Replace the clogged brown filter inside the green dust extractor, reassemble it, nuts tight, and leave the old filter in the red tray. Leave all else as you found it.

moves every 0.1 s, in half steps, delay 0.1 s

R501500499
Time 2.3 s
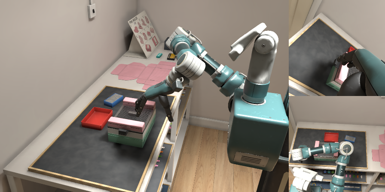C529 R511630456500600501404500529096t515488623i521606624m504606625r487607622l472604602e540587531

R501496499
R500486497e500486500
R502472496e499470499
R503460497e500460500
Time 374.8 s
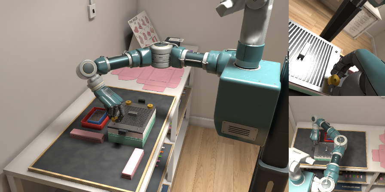C529 R473654488500600500591500459018t515531624i524563625m506564625r490543556l478542551e521600528

hold
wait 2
R502504496
R499508496
R499508496
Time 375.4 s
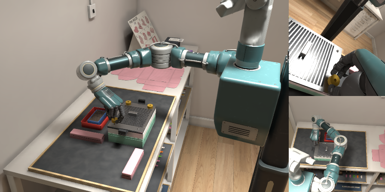C529 R473655488500600500591500459018t515531624i524563625m506564625r490543556l478542551e521601528

R500506497
R503506497
R503506497
R501506499
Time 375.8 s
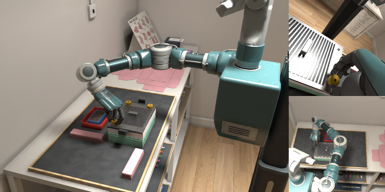C529 R472657488500600500591500459018t515531624i524563625m506564625r490543556l478542551e520602527

R501506499
hold
hold
R503500494500548500500
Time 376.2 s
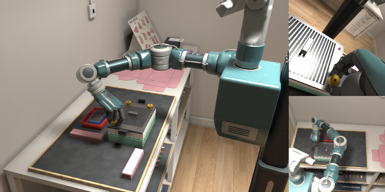C529 R472658488499600500591500459018t515530624i524563625m506563625r490543556l478542551e520603527

R504498493500598500500t503517494i499493498m499492496e546510572
R504498496500618500500e561506588
R503498494500620500500
R503498494499622501500e580494587
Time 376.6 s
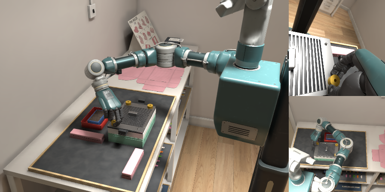C529 R472658488500600501554501416018t515530624i524562625m506563625r490543556l478542551e528604539

R502496493499620501500
R502496493499604501500
R500496492499588501500
R499496493499582501500e532438522
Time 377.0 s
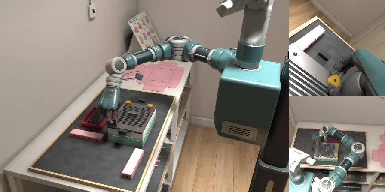C529 R472658488500600501473501404018t515530624i524562625m505563624r490543556l478542551e543601555

R499496493499574501500
R499496496500568503500
R497496497500564503500e500448494
R499496496500564503500t502518495m500494498
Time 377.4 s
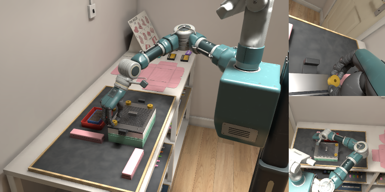C529 R472658488501600501426501433018t515529624i524562625m505562624r490543556l478542551e548589557

R499498496501568501500
R499496499500572503500
R499496499500576503500e475506482
R500498497500590500500
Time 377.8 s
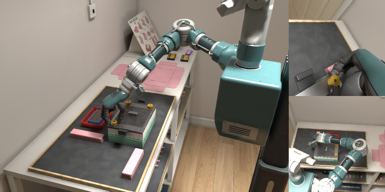C529 R473658488500600500401500483018t515530624i524562625m505563625r490543556l478542551e544585554

R500498497500608500500e438506446
R500498497501618501500
R500500497503618503500e427510420
R500500497501588501500
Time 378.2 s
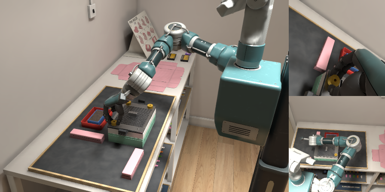C529 R473658487500600499419501559017t515530624i524562625m505563625r490543556l478542551e530587541

R501498499503550500500t502514496i499494498m500494498
R501498499501512499500t501505499i500498499m500497499
R501496499501480499500t500499500i500501500m500500499
R501494499500438500500t500499500i500501500m500501500
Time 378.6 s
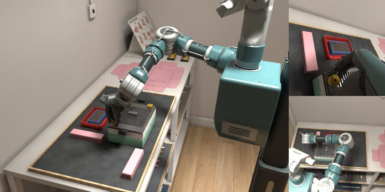C529 R472658487500600500439500579019t515529624i524563625m505563625r490543556l478542551e528588538

R501492499500402500500t500498500i500502500m500502500e558484564
R501494499500386500500t500498500i500502500m500502500e571484573
R500496497500384500500t500496500i500505500m500505500r500499501l500500501
R499498499500398500500t500492500i500509500m500509500r500497503e557490545
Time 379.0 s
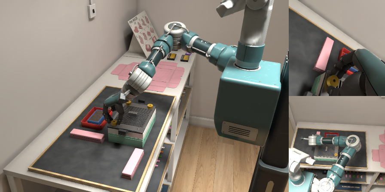C529 R473657487500600500405500530023t515527625i524565625m505565625r490543556l478542551e537585549

R500498497500416500500m501508500r500498506l501498505e537478525
R499498496500424500500r500500505l500499503
R500498494499430499500r500500503
R500498497497436500500r500500502l501498503
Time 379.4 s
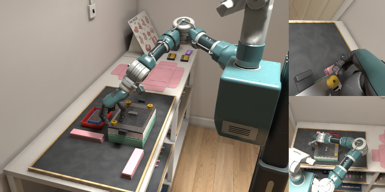C529 R472656487500600501410501457040t515519625i524574625m506574625r490541562l478540555e547581555

R502498496499438501500r500500502l501498503
R502500496500438500500r500500502l501499503e500570511
R503500494500430500500r500500502e495606510
R504502499500422500500r500500502l500500501e483614491
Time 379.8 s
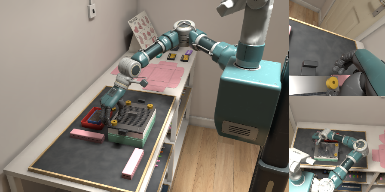C529 R472656487500600500439501421040t515519625i524574625m506575625r490541564l479539558e547595557

R504500499500414500500l500500501e468592472
R504500499500402500500r500499501
R501500499500388500500t500503500i500498500m500498500
R501502499501380501500t500506500i500495500m500496500
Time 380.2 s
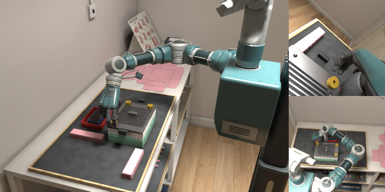C529 R473657487500600500503500400040t515519625i524574625m506575625r490540566l479539559e537608548

R500504497501380501500m500496500e421494410
R500504497503380500500t500505500i500495500m500496500
R501502499503386500500t500505500i500495500m500496500e433468409
R500502500503426500500t500505500i500495500m500496500
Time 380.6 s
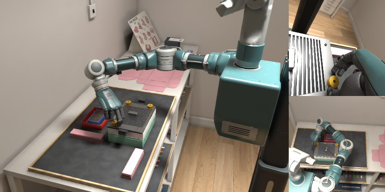C529 R473657487500600499573500432030t515525625i524569625m506570625r490540566l479539559e525608534

R500498500503472500500t500500499i500495500m500496500e484480474
Ri500495500m500496500
Ri500495500m500496500
R501500499503504500500t500499500i500495500m500496500
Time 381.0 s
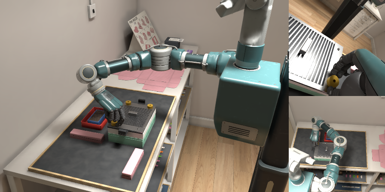C529 R473658487500600499591499459023t515525624i524562626m506565625r490540566l479539559e520603527

R501500499503544500500i499500499m500496500
R501498499503592503500i499501499m500496500e538510566
R500498500501614501500m500495500
R501496499499620501500t500506499i499495500m500498499e571506590
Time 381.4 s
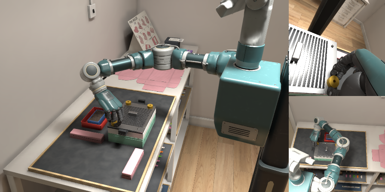C529 R473658487500600501565501424023t515524624i524562625m506562626r490540566l479539559e528605539

R500498497500620503500t501512498i499492499m500495497r500500497l500501498
R500498497500618503500t501518495i499490497m499492495l501500497e577482576
R499498496499608501500t502515496m499490495r500500497l501501497e561466556
R497498497499594501500t502516496i499491497m499489496r500500497l501501497e547450541
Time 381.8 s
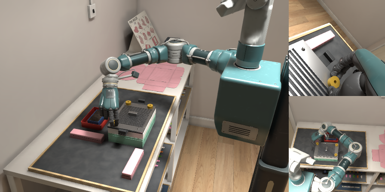C529 R473657487500600501493501400019t515527624i524560625m507562625r490540564l479539558e540603552

R497496497500586503500r500500497e531418521
R499496499500574503500t502514497i498492498m500491497r500500497l500500498e515408505
R500498500499564501500t502513497i498493498m500492497r500500497l500500498
R500498500500560500500t502511497i498494498m500493497l500500498
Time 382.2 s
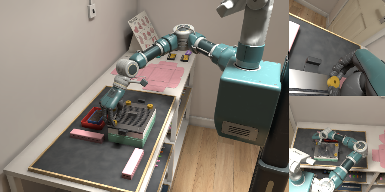C529 R472657487500600501434500425018t515527624i524559625m506561626r490540560l479540555e547588557

R501498501500562500500r500501498l500501498
R501500501500566500500t501512497i499493498r500501498l500501498
R501500501501570501500t501513497i498491497m499491496
R501500501501572501500t501515496i498490497m499490496r499501499l500501499e476508484
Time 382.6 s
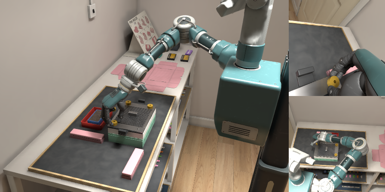C529 R472657487500600500408500462019t515527624i524560626m507562626r490541558l479541552e546581555

R503500500500586500500t501515496i498489496m499489495
R504500499500606500500r500502499e441506449
R504500499500618500500m500490496
R506502497501620499500e427512423
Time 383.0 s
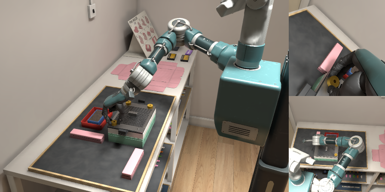C529 R472657488499600499407500536018t515528624i525560626m506561626r490542556l478542551e534583545

R506502497501594499500
R504502496503556497500t502514496i497491497m499491496
R504500496501518499500t501506499i499496499m500496499
R504498496501488499500t501500500i501500500m500500499
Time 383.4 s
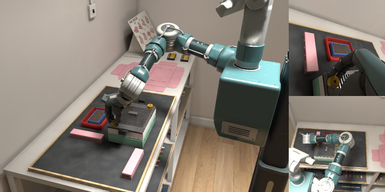C529 R472658488499600500440499580018t515528624i524559626m507561626r490543556l478542551e527585536

R506496497500448497500t501499500i501501500m500501500e529490536
R504496496500408497500t500498500i500501500m500501500e553484562
R503496497500386497500t499498500i499501500m500501500
R501498499500380497500t499496500i499503500m500503500e574496573
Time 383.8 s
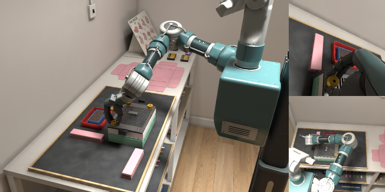C529 R473657488500600500411500545022t515526624i525563626m507564626r490543556l478542551e536582547

R500498497500394500500t500491500i500512499m500512499r500500503l501498502
R500498494499414501500t500493500i500514498r500499504l501497503e540482528
R500500494499424499500t500497500i499510499m500507499r500498507l500499504
R499498496499430499500i499502500r499499504l500499503
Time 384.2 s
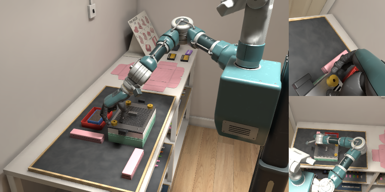C529 R473657488500600501404501473041t515518624i525575625m507575626r490542559l479539553e545579554

R500498497499436501500r499500504
R500498497499440501500r500500502l500500502e505532511
R502498496500440500500r500500502l500500502e507566519
R503498494500436500500r500500502e500598514
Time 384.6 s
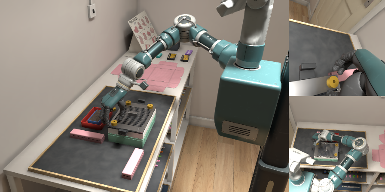C529 R472656487500600501427500432041t515519624i524575625m507575625r490541564l478539556e547585556

R503500497500426500500l500500502
R503500497500416500500r500499501
R503500497500406500500l501500502e459602462
R501502499500392500500
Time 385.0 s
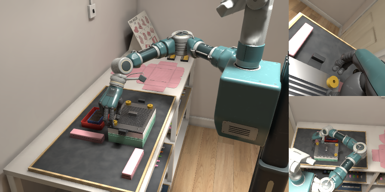C529 R472656487500600501475501403041t515519624i524575625m507575625r490541566l478539559e542604553

R503506503501384499500t500505500i500495500m500495500
R500500497500380500500
R502504496501380499500i500495500m500495500e426486407
R501504499503380500500t500504500i500495500m500495500e432468407
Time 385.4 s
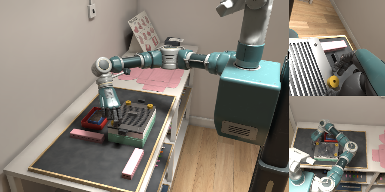C529 R473657487500600499548500412034t515522624i524571625m507571625r490540566l479539560e530609541

R500502500503408500500i500495500m500495500e451464428
R500500500503454500500t500504500i500495500m500495500
Rt500504500i500495500m500495500
Rt500499500i500495500m500495500
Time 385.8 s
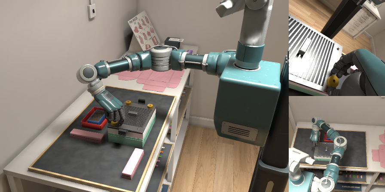C529 R473658487500600499591500460024t515526624i524565625m507565625r490540566l479539560e521604527

Ri500495500m500495500
R500500497503528500500i500494500m499500500
R500500497501574501500t501508499i499497499m500497499l500500499e532510552
R501500499501608501500t501515497i498495498m500495497r500500497l500500498
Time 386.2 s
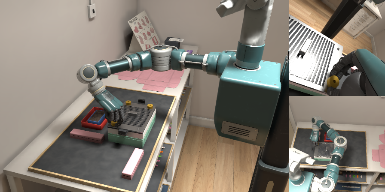C529 R473658487500600501584500446021t515525624i525561626m506562626r490540566l479539560e523605532

R501498499501620501500t502519495i498493496m500492496l501500497e570506591
R502498496499620501500i498492497r500500497
R502496496500620503500m499491496r500500497l501501497e580490582
R502496496500612503500r500500497e570474566
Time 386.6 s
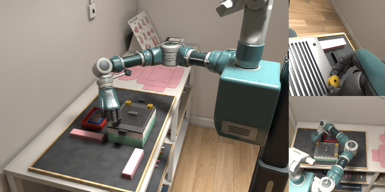C529 R472658487500600501512501401018t514528624i524561625m506562625r490540563l479539557e539605551

R500496494499598501500r500500497l500500498e551454545
R499496496499590501500r500500497l500500498e535432528
R499496496500580503500e524412513
R500496497500568503500m500492497r500501497l500501498
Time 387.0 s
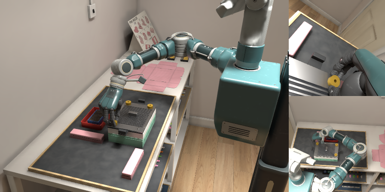C529 R472658487501600501443501418018t515528624i523561625m506561625r490540559l479540554e547590557

R499496499499562501500t502515495m500493497l500501498
R499496499499562501500t502515496
R501496499500566500500t501511497i499494498m500495498r500501499l500501499
R501498499501572501500e483490485
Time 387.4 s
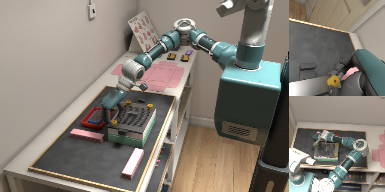C529 R472658487500600500412500453018t515528624i523561625m506561625r490541557l478541552e547583556

R500498500501574501500r499502499
R501498499500584503500
R503498497499602501500e445510453
R503498497500616500500t501511497m500493497
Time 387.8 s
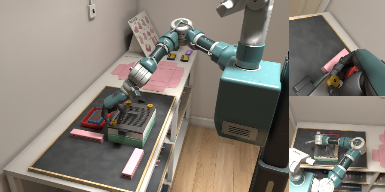C529 R472658488500600500401500511018t515528624i524562625m506562625r490542556l478542551e539584549

R503500497500620500500t501513497i499492498m500492497e427514426
R503500497501600501500t501515496i499492497
R503500497503564500500i499491497m500491496
R503498497t501508498i499496499m500495498
